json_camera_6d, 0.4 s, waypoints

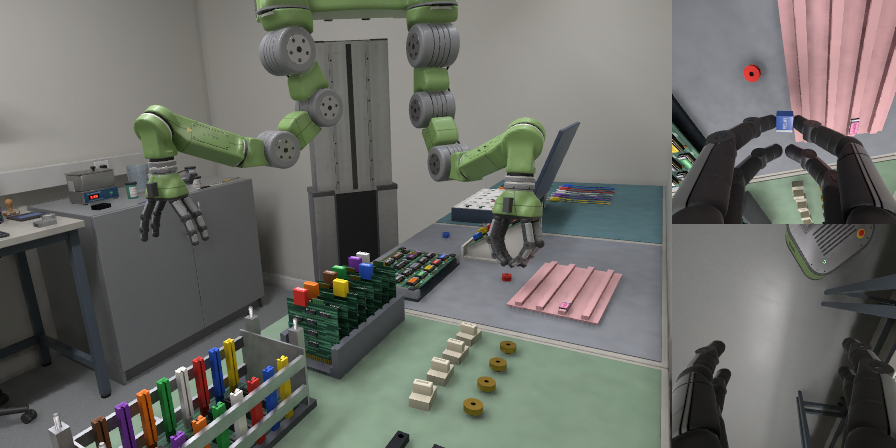R -381 28 1103, 6 96 26, 92 4 -39, 126, tips 18 -74 147, 18 74 147, -18 74 147, -18 -74 147. L 374 78 994, -5 99 11, 67 11 -74, 14, tips 19 15 146, 18 -15 146, -18 -9 144, -18 9 144. Base. Camera 425, -6 -96 -26
{"right": {"position": [-0.381, 0.028, 1.103], "rotation": [0.383, -0.264, 0.885, 0.922, 0.044, -0.386], "gripper": 0.126, "thumb": [0.018, -0.074, 0.147], "index": [0.018, 0.074, 0.147], "middle": [-0.018, 0.074, 0.147], "ring": [-0.018, -0.074, 0.147]}, "left": {"position": [0.374, 0.078, 0.994], "rotation": [0.744, -0.035, 0.667, 0.666, 0.113, -0.737], "gripper": 0.014, "thumb": [0.019, 0.015, 0.146], "index": [0.018, -0.015, 0.146], "middle": [-0.018, -0.009, 0.144], "ring": [-0.018, 0.009, 0.144]}, "base": [0.000, 0.000, 0.000]}

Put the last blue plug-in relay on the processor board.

{"right": {"position": [-0.381, 0.028, 1.103], "rotation": [0.383, -0.263, 0.885, 0.922, 0.044, -0.386], "gripper": 0.126, "thumb": [0.018, -0.074, 0.147], "index": [0.018, 0.074, 0.147], "middle": [-0.018, 0.074, 0.147], "ring": [-0.018, -0.074, 0.147]}, "left": {"position": [0.313, 0.062, 1.067], "rotation": [1.000, -0.002, 0.002, 0.002, 0.192, -0.981], "gripper": 0.000, "thumb": [0.019, 0.011, 0.144], "index": [0.018, -0.008, 0.144], "middle": [-0.018, -0.009, 0.144], "ring": [-0.018, 0.009, 0.144]}, "base": [0.000, 0.000, 0.000]}
